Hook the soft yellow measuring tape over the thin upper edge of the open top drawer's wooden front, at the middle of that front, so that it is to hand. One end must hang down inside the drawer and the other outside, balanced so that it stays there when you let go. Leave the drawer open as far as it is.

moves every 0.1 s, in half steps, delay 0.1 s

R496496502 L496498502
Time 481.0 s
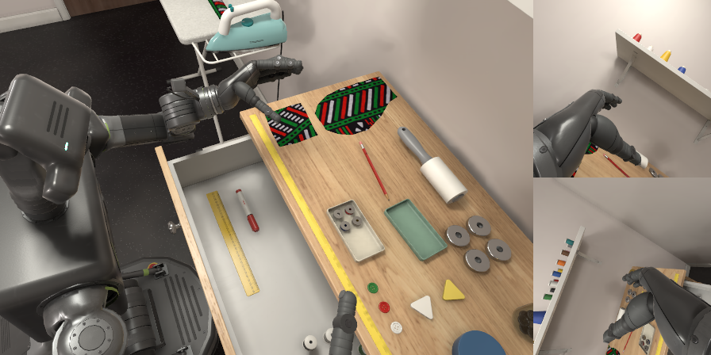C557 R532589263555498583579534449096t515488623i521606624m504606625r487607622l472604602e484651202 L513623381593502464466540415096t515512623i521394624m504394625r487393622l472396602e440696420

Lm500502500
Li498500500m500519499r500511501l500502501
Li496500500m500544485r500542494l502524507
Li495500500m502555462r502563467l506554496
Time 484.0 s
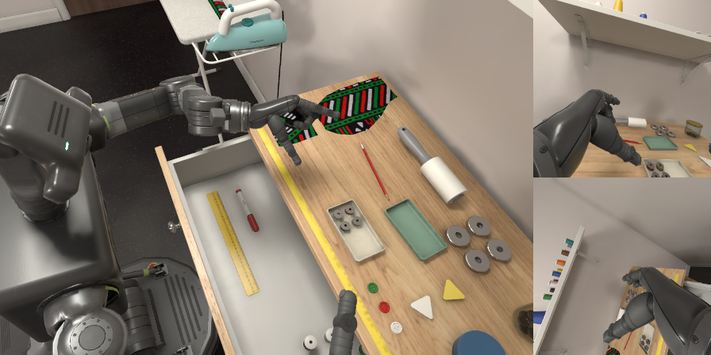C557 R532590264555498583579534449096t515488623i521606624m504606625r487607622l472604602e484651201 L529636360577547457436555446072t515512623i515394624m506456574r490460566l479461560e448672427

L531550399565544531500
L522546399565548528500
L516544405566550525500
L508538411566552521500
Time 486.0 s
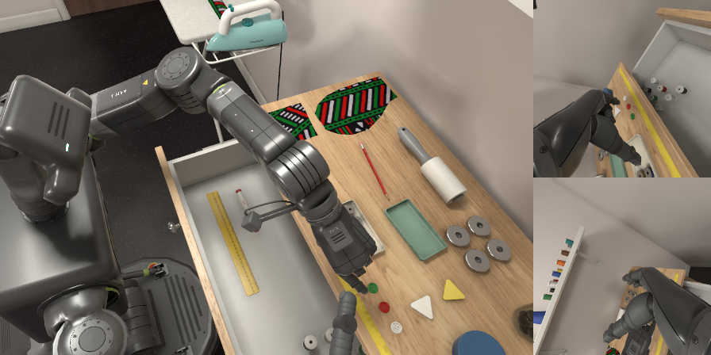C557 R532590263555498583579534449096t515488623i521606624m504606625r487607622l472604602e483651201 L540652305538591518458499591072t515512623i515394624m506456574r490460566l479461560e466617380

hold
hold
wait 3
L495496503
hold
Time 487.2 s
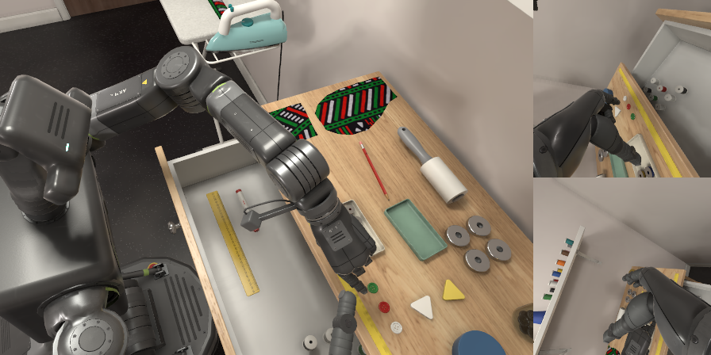C557 R532590264555498583579534449096t515488623i521606624m504606625r487607622l472604602e483651201 L540651306538591518458499591072t515512623i515394624m506456574r490460566l479461560e466617381

L511578508500502500500
L511574508
L506560506e508522502
L499542503e504512500
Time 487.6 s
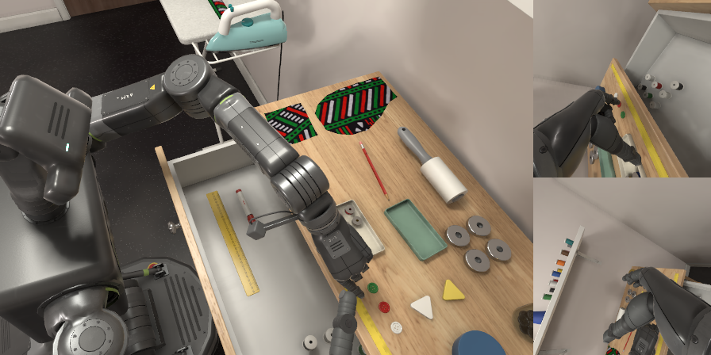C557 R532590264555498583579534449096t515488623i521606624m504606625r487607622l472604602e483651201 L542664307538591518459499591072t515512623i515394624m506456574r490460566l479461560e468623383

L496528502e505518502
L496522502e506524503
L497514499
hold
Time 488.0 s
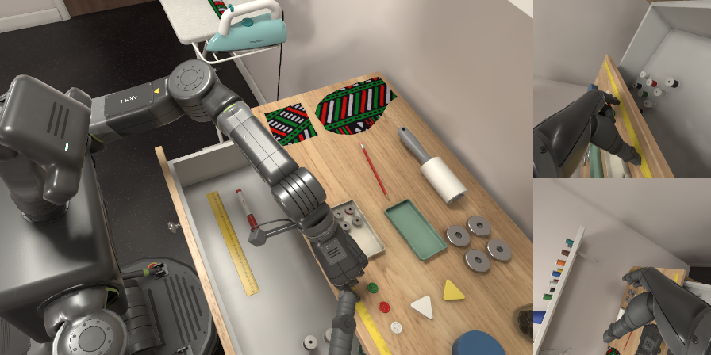C557 R532590263555498583579534449096t515488623i521606624m504606625r487607622l472604602e483651201 L543671307538591518459499591072t515512623i515394624m506456574r490460566l479461560e469627384

L498506501
hold
Lt502499500
Lt501495502i501504502
L499502503
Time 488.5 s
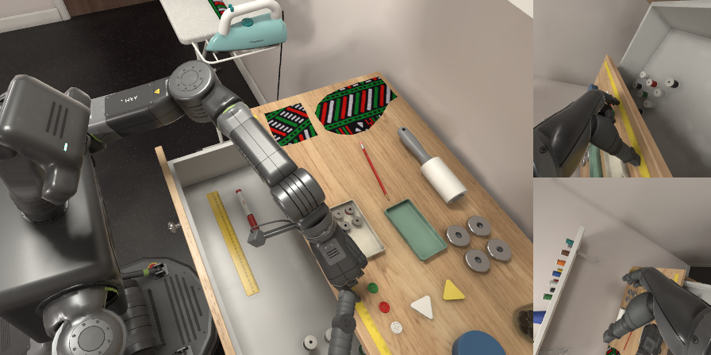C557 R532590264555498583579534449096t515488623i521606624m504606625r487607622l472604602e483651201 L543672307538591517459500591072t514513623i514394624m506456574r490460566l479461560e469627384

Lt501490502i501505502
L499502503i501505501
Li501505501
L496502502t502495500i501506501
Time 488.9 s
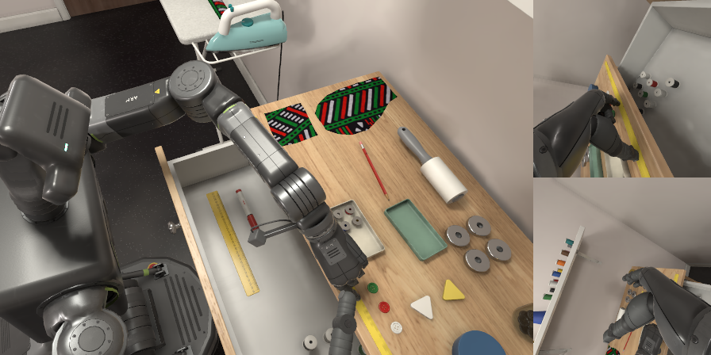C557 R532590263555498583579534449096t515488623i521606624m504606625r487607622l472604602e483651201 L543671307538591517459500591063t513505624i514398625m506456574r490460566l479461560e469627384

Lt502495500i501508501
Lt502495500
L498502501t501493500i501507500
L498502501503500501500t501493500i501507500
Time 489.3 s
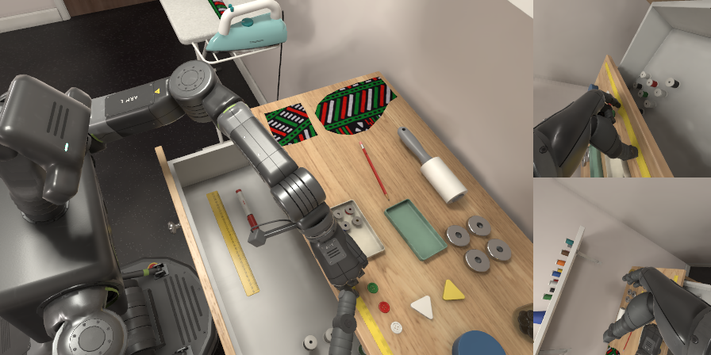C557 R532590264555498583579534449096t515488623i521606624m504606625r487607622l472604602e483651201 L543671307538591517459500591057t514502624i514403625m506456574r490460566l479461560e469627384

Lt501493501i501507501
L496500502t501493501i501508501
Lt501493501i501508501
Lt501496500
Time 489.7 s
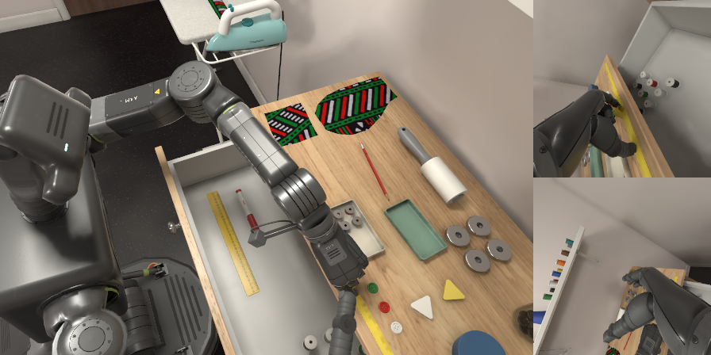C557 R532590263555498583579534449096t515488623i521606624m504606625r487607622l472604602e483651201 L543671307538591518459499591047t514495625i514408625m506456574r490460566l479461560e469627383

Lt501497500i501506501
Lt501497500
Lt501497500i501506500
Lt501497500i501504500
Lt501497500i501505500
L496500502t501497500i501506500
Lt501497500
Lt501497500i501506500
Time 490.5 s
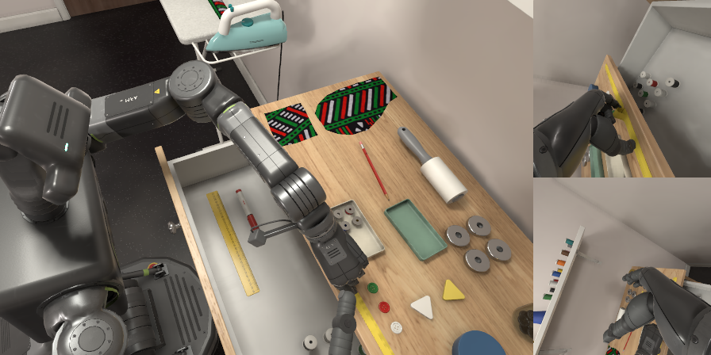C557 R532590264555498583579534449096t515488623i521606624m504606625r487607622l472604602e483651201 L543671307538591518459499591041t514490624i514413625m506456574r490460566l479461560e469627383

Lt501497500i501506500
Lt501497500
Lt501497500i501506500
Lt501497500i501506500
Lt500497500
Lt500496500i500505500
Lt500496500i500505500
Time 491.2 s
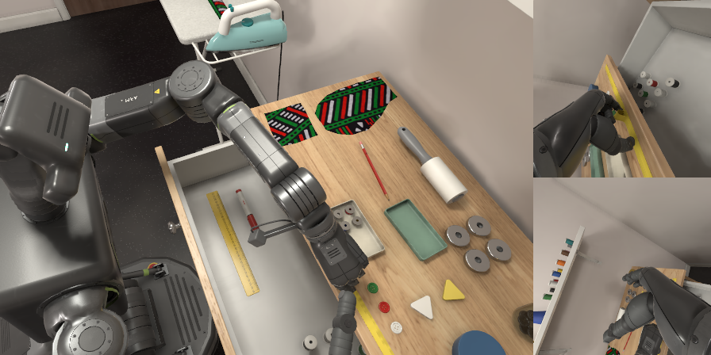C557 R532590263555498583579534449096t515488623i521606624m504606625r487607622l472604602e483651201 L543671307538591518459499591033t515486624i515420625m506456574r490460566l479461560e469627383

Lt500496500
Lt501496500i501505500
Lt501496500
Lt501496500i501505500
L496496502t501496500
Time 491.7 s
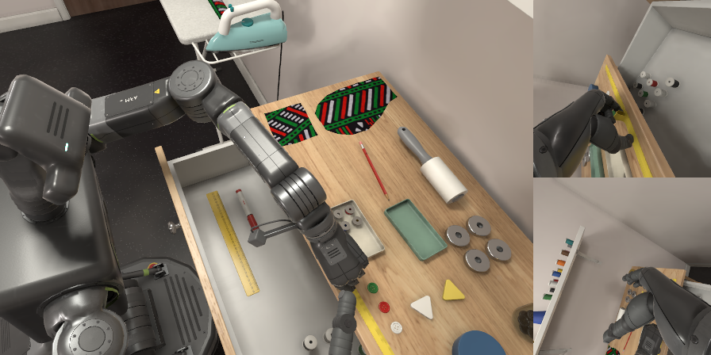C557 R532590263555498583579534449096t515488623i521606624m504606625r487607622l472604602e483651201 L543671307538591518459499591026t514481624i514423625m506456574r490460566l479461560e469626383

L496494500t501496500i501505500
L496494500t500496500
Lt500496500i500504500
Lt500496500i500504500
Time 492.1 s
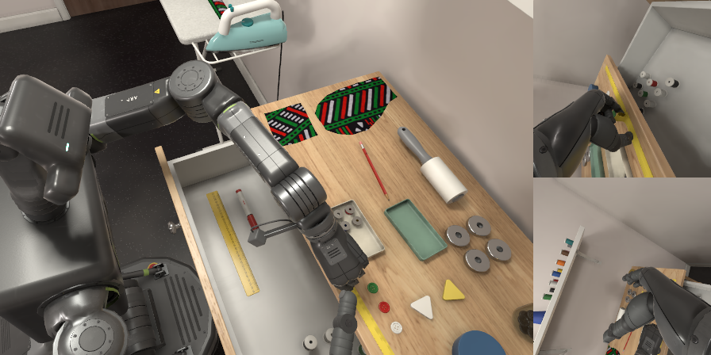C557 R532590264555498583579534449096t515488623i521606624m504606625r487607622l472604602e483651201 L543670307538591518459498591019t515476625i515428625m506457574r490460566l479461560e469626383

Lt500496500i500504500
Lt500495500i500504500
Lt500495500i500504500
Lt500496500i500504500
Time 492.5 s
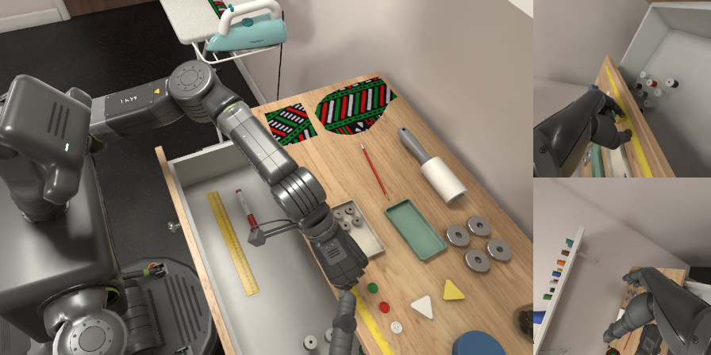C557 R532590263555498583579534449096t515488623i521606624m504606625r487607622l472604602e483651201 L542670307538591518459498591012t515471625i516432625m506457574r490460566l479461560e469626383

Lt500495500i500504500
Lt500495500i500504500
Lt500495500i500504500
Lt500495500i500505500
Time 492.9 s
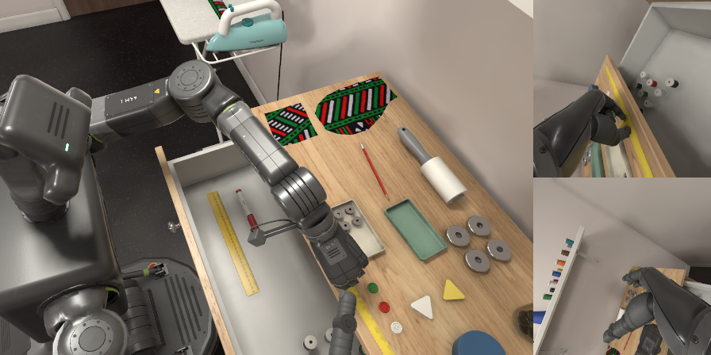C557 R532590263555498583579534449096t515488623i521606624m504606625r487607622l472604602e483651201 L542670307538591518459498591003t515465625i516437625m506457574r490460566l479461560e469626383

Lt500495500i500505500
Lt499495500i500505500
Lt500495500i501505500
Lt500494500i501505500
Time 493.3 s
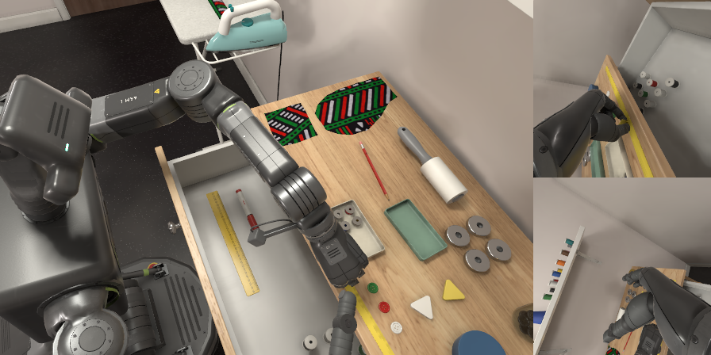C557 R532590263555498583579534449096t515488623i521606624m504606625r487607622l472604602e483651201 L542670307538591518459498591000t515459625i516443626m506457574r490460566l479461560e469626383

Li501506500
Lt500494499i501507499
Li501508498
Lt501487496i502511496r500500499
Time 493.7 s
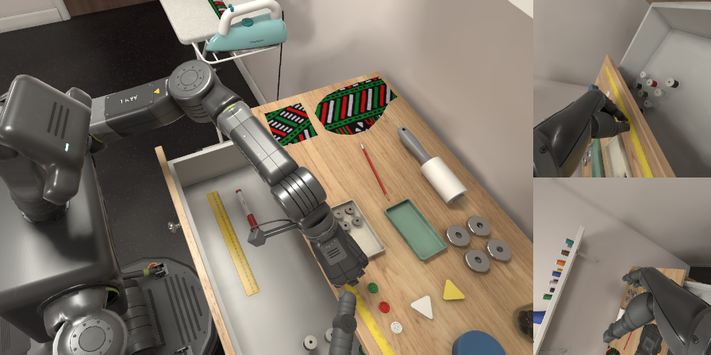C557 R532590264555498583579534449096t515488623i521606624m504606625r487607622l472604602e483651201 L542670307538591518459498591000t515459626i516444627m506457574r490460566l479461560e469626383

L496488500t502477492i503520492m500500497r500500497l501499498
L494476501t502471489i504526489
L489456501499502498500t501474490i502524490m500500497r500500497l501500497
L486438503500504496500t500476491i500523491m500500497r500500497l500500497
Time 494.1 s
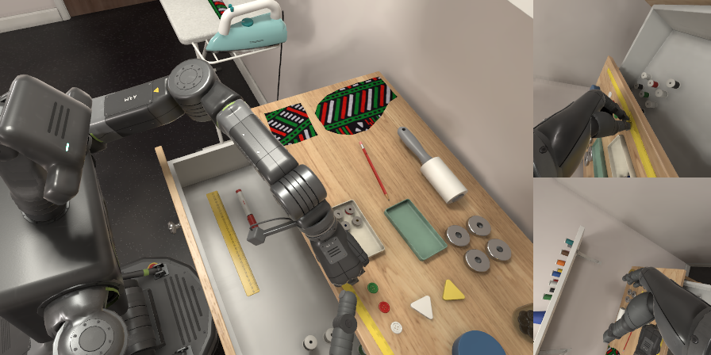C557 R532590264555498583579534449096t515488623i521606624m504606625r487607622l472604602e483651201 L542668307538591518459499591000t516457626i519444627m506456571r490460564l479460558e469625383

L479418500499506494500t502477492i502522491m500500497r500500497
L473404501498508492500t503478492m500500497r500500497l500500498e482456505
L466396500495510491500t503478492i504521492m500500497r500500497l500499498e475446509
L462394501494514489500m500500497l500499498e469442515
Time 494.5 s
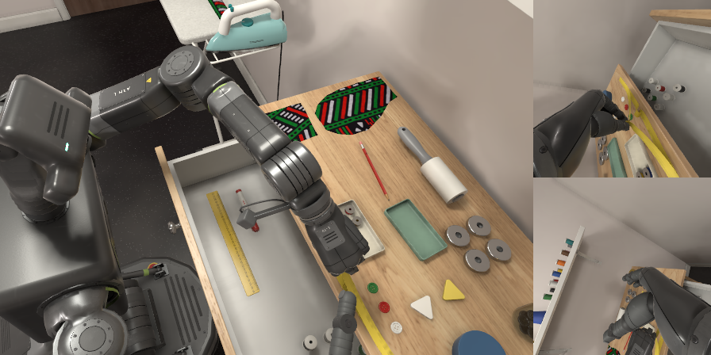C557 R532590263555498583579534449096t515488623i521606624m504606625r487607622l472604602e483651201 L539651306543589516464501593000t515457626i517444627m506456568r490460560l479461555e466619385

L454398500492520489500i503521492m500500497r500499497l500499498e466444521
L452398499488524486500t503479492m500500497l500499498e463450529
L448406501485528485500t502479493e468468538
L444414501485530485500t502481493i499519492m500499498r499499499l500499499e476484540
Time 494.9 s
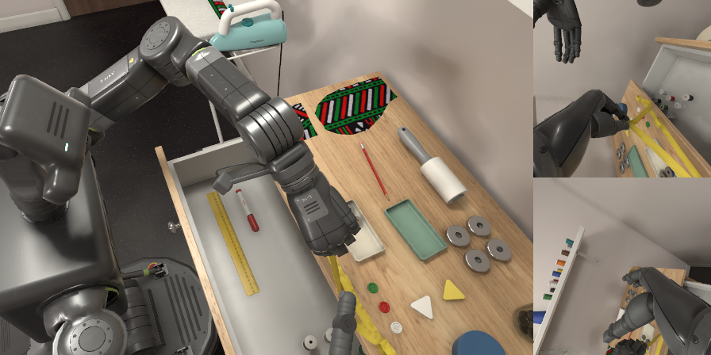C557 R532590263555498583579534449096t515488623i521606624m504606625r487607622l472604602e483651201 L530631306552585503477510597000t515456625i522445627m506456564r491459557l478459552e459608390

L444426501483532486500e485500543
L444432501484534488500r499499499e492510539
L446446502484534491500r500498499
L445454503485536493500
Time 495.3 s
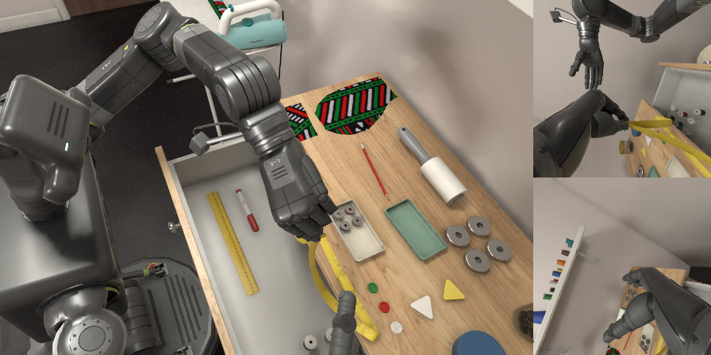C557 R532590264555498583579534449096t515488623i521606624m504606625r487607622l472604602e483651201 L520617305558580482501521598000t513455625i519445627m506455563r490458556l478458551e455607399

L444464506485536494500
L442468511486536496500
L438470516487538498500
L433472519488538500500e509538520
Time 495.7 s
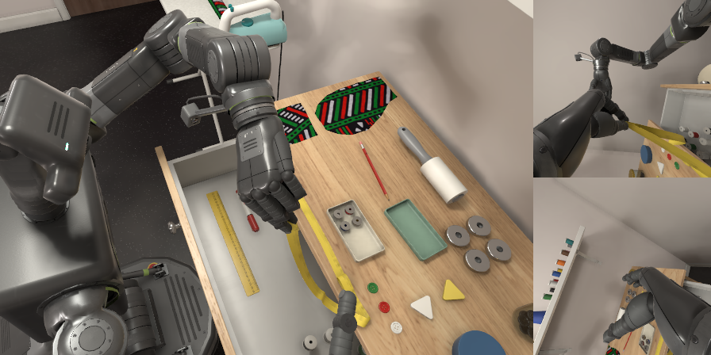C557 R532590264555498583579534449096t515488623i521606624m504606625r487607622l472604602e483651201 L509609305554574461525530592000t513455625i519445627m506455563r490457556l478458551e457614405

L427474517489538501500e508530514
L420478512492538502500
L412482498493538504500
L408490482494534506500
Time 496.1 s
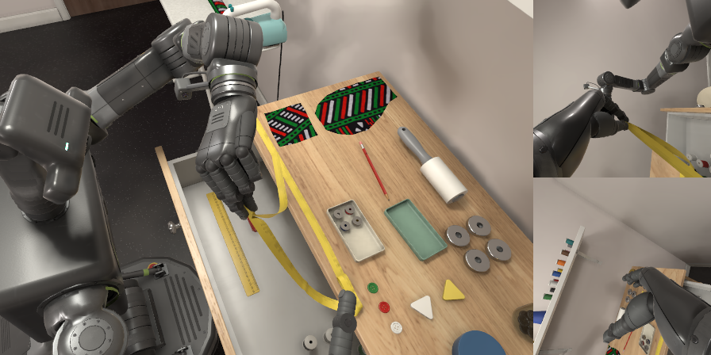C557 R532590264555498583579534449096t515488623i521606624m504606625r487607622l472604602e483651201 L494604307542571443547536580000t513455625i519445627m506455563r490457556l478458551e458621409

L408496470497528506500
L413498466499522503500
L421498468499516503500
L430498472499514503500
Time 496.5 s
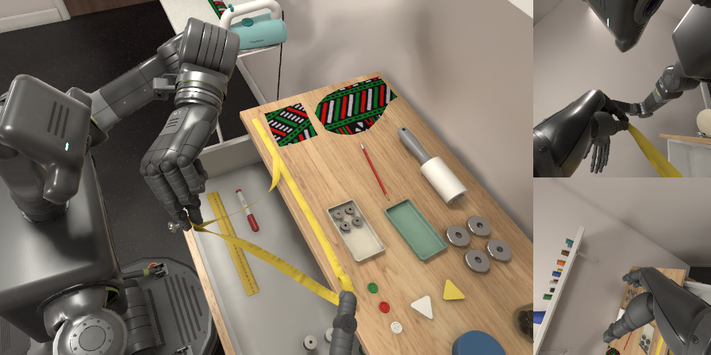C557 R532590263555498583579534449096t515488623i521606624m504606625r487607622l472604602e483651201 L477604301529571435560539570000t513455625i519445627m506455563r490457556l478458551e461624407

L445498478499510503500
L456498483498508501500e501492490
L471500489
L485498497500502500500
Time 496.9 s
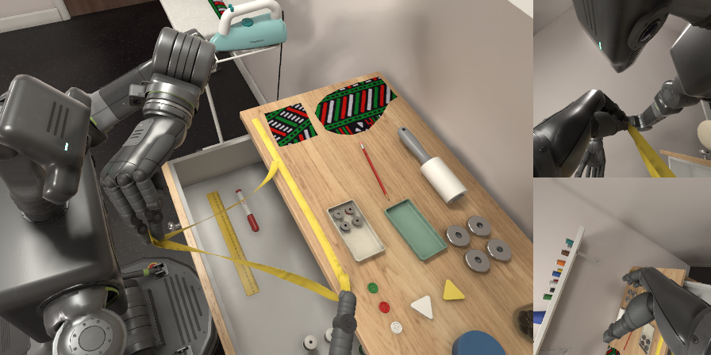C557 R532590263555498583579534449096t515488623i521606624m504606625r487607622l472604602e483651201 L466604296524571433564540566000t513456625i519445627m506455563r490457556l478458551e461623404

hold
hold
L498500501
hold
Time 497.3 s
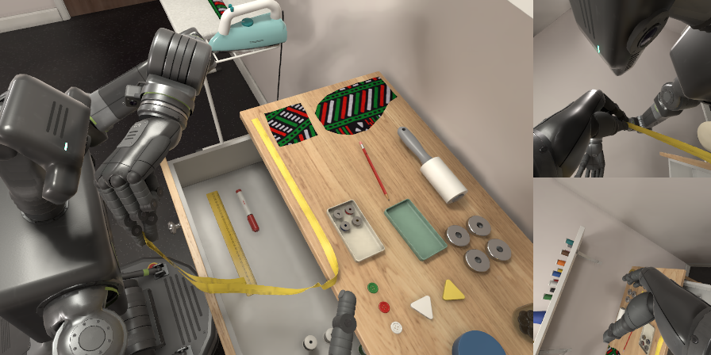C557 R532590264555498583579534449096t515488623i521606624m504606625r487607622l472604602e483651201 L465604296523571433564540565000t513456625i519445627m506455563r490457556l478458551e461623404

hold
hold
L498500501
hold
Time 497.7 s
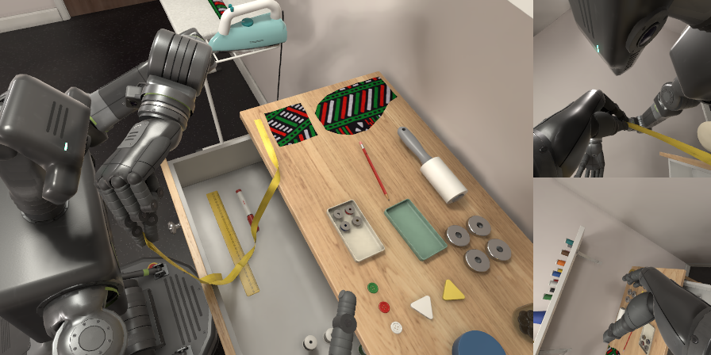C557 R532590264555498583579534449096t515488623i521606624m504606625r487607622l472604602e483651201 L466604296523571433564540565000t513456625i519445627m506455563r490457556l478458551e461623404

hold
hold
hold
hold
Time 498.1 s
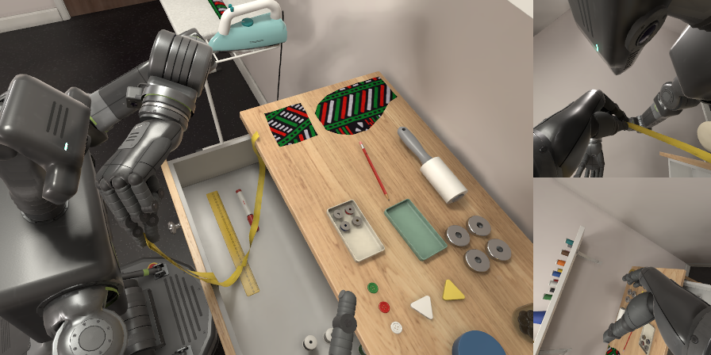C557 R532590264555498583579534449096t515488623i521606624m504606625r487607622l472604602e483651201 L466604296523571433564540565000t513456625i519445627m506455563r490457556l478458551e461623404

hold
hold
hold
hold
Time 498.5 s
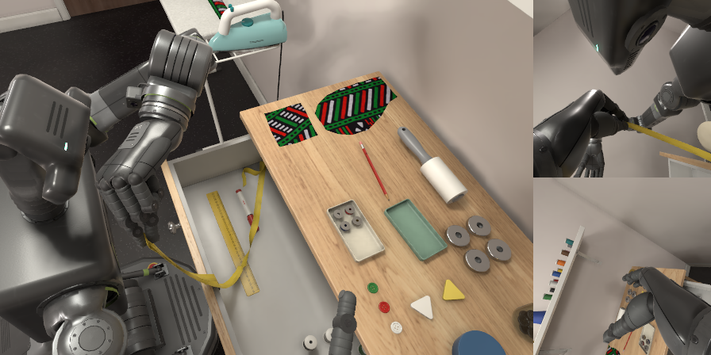C557 R532590264555498583579534449096t515488623i521606624m504606625r487607622l472604602e483651201 L466604296523571433564540565000t513456625i519445627m506455563r490457556l478458551e461623404

hold
hold
hold
hold
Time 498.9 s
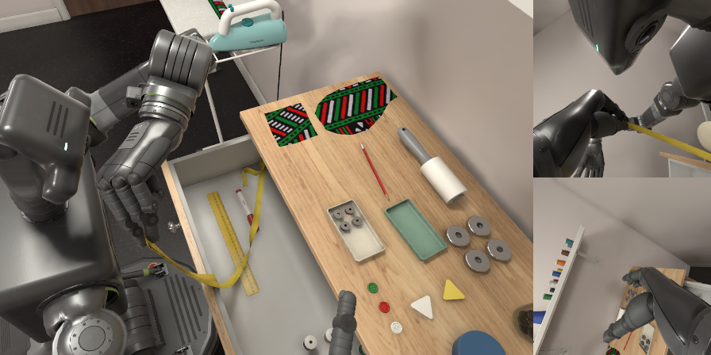C557 R532590264555498583579534449096t515488623i521606624m504606625r487607622l472604602e483651201 L466604296523571433564540565000t513456625i519445627m506455563r490457556l478458551e461623404

hold
hold
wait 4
L512490509496496509500
L529480516493492515500
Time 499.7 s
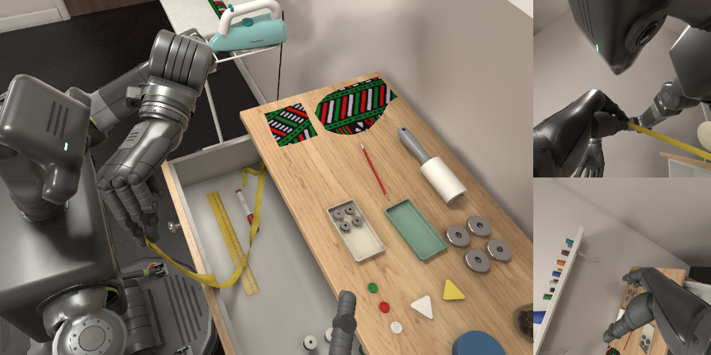C557 R532590264555498583579534449096t515488623i521606624m504606625r487607622l472604602e483651201 L466604296523571433564540565000t513456625i519445627m506455563r490457556l478458551e461623404

L546472525488486525500
L554466528485482531500
L555464529484482534500e495510516
L551464527484482534500
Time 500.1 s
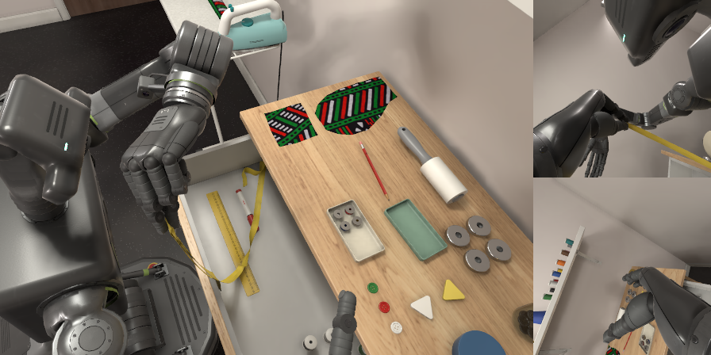C557 R532590264555498583579534449096t515488623i521606624m504606625r487607622l472604602e483651201 L474599300518569430551554567000t513456625i519445627m506455563r490457556l478458551e462626406

L541466521484480534500
L535466517484480534500
L527468515487482535500
L520468512488482536500
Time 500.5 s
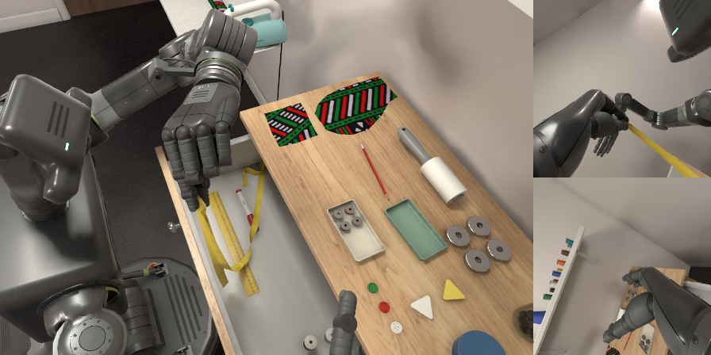C557 R532590264555498583579534449096t515488623i521606624m504606625r487607622l472604602e483651201 L483593304512565425527571565000t512455625i519445627m506455563r490457556l478458551e460627409

L515468510488482536500
L515468510488482536500e480476518
L513468511490482535500
L511468512492484536500
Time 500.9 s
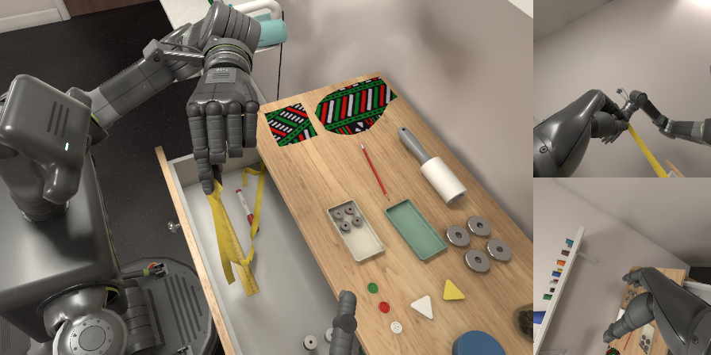C557 R532590264555498583579534449096t515488623i521606624m504606625r487607622l472604602e483651201 L487587306505561421501579561000t512455625i519445627m506455563r490457556l478458551e458624412

L510470510493484538500e487480505
L510470510492484539500e494486501
L509470509493484538500e493484499
L507470508493486538500e491482500
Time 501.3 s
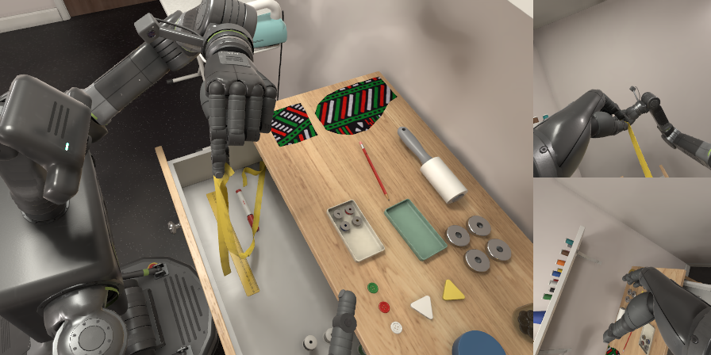C557 R532590264555499583579534449096t515488623i521606624m504606625r487607622l472604602e483651201 L490581308498557418473579555000t512455625i519445627m506455563r490457556l478458551e454620414

L504472507494486540500e488478500
L504474507494486540500
L503474505496486539500
L500474504496488539500
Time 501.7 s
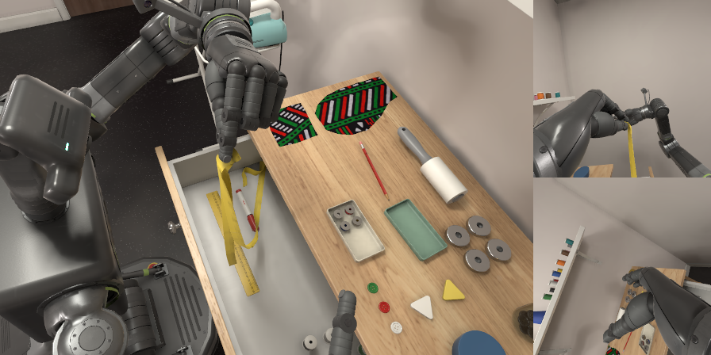C557 R532590264555498583579534449096t515488623i521606624m504606625r487607622l472604602e483651201 L491576309491552415448570549000t512455625i519445627m506455563r490457556l478458551e452616415

L497476504496488539500
L496480505497488540500
L495478503497488540500e479468495
L492478502497488540500
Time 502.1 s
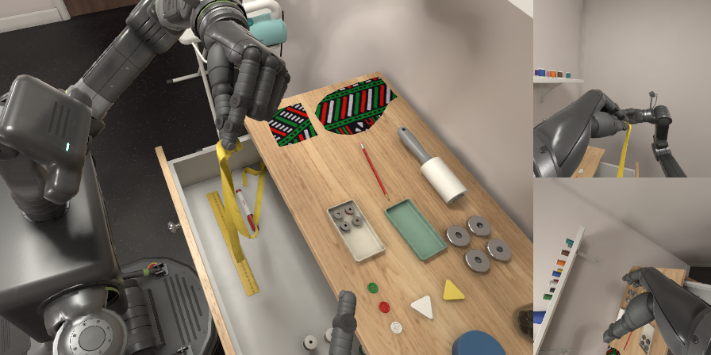C557 R532590264555498583579534449096t515488623i521606624m504606625r487607622l472604602e483651201 L491571309485547413427554542000t512455625i519445627m506455563r490457556l478458551e446608415

L490480499499488539500
L487480498499490539500e481470490
L485480497499490539500e488476486
L485482497500490541500
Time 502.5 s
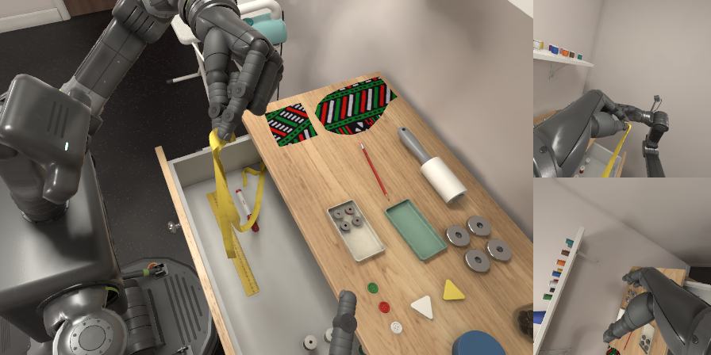C557 R532590264555498583579534449096t515488623i521606624m504606625r487607622l472604602e483651201 L490567309480541411412532535000t512455625i519446627m506455563r490457556l478458551e442602414

L485484497500490541500t505482494
L482484496502490540500i500518493
L479484495502492540500e492480481
L479486495502492542500e497482479
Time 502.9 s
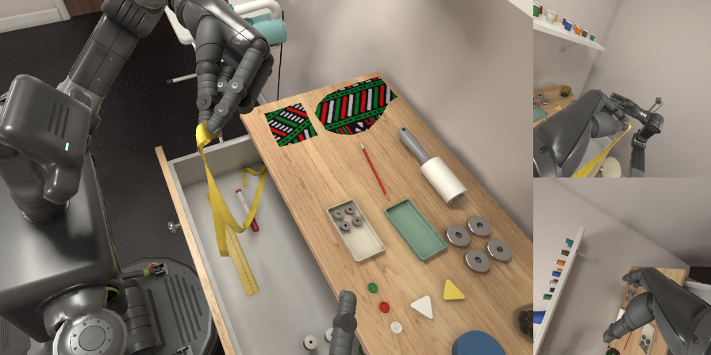C557 R532590264555498583579534449096t515488623i521606624m504606625r487607622l472604602e483651201 L488564308475534409404506529000t511455625i518445627m506455563r490457556l478458551e439597411

L481488494504492541500e503488476
L478490494506494540500e501484472
L476492493506494540500
L473492492506494540500
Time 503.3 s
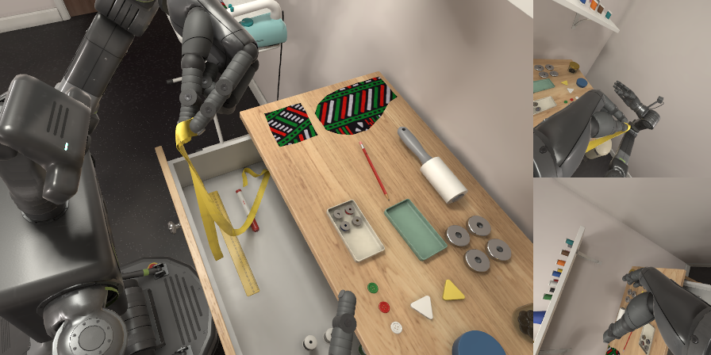C557 R532590264555498583579534449096t515488623i521606624m504606625r487607622l472604602e483651201 L484561307471529409405478523000t509456625i516445626m506454563r490457556l478458551e439594406

L467494490506494540500
L464494488507496542500e502486470
L460496485509496541500e505488468
L459496484508496539500e507490467
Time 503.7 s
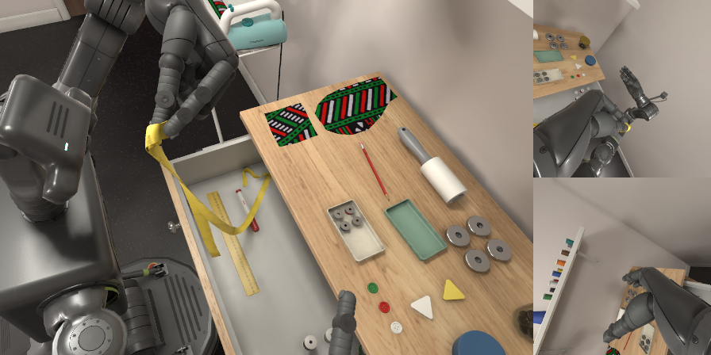C557 R532589264555498583579534449096t515488623i521606624m504606625r487607622l472604602e483651201 L478560304467524408414452518000t510456625i516445626m506454563r490457556l478458551e437590402

L457496485507496537500e507492471
L461496487507496533500
L466498489506498528500
L475498491504498520500
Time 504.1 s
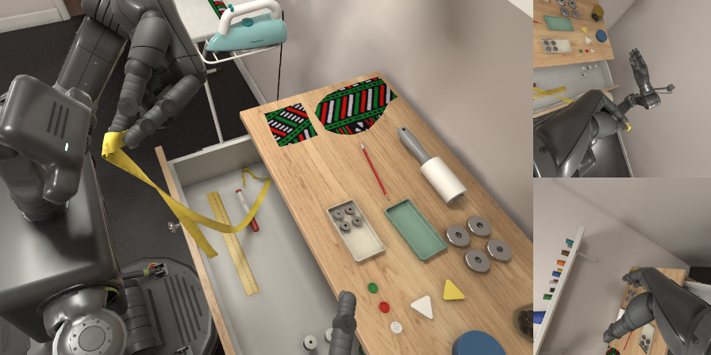C557 R532590263555498583579534449096t515488623i521606624m504606625r487607622l472604602e483651201 L470560301465519408429430513000t510456625i517445626m506454563r490457556l478458551e438588396

L484498495502500512500e507502487
hold
hold
hold
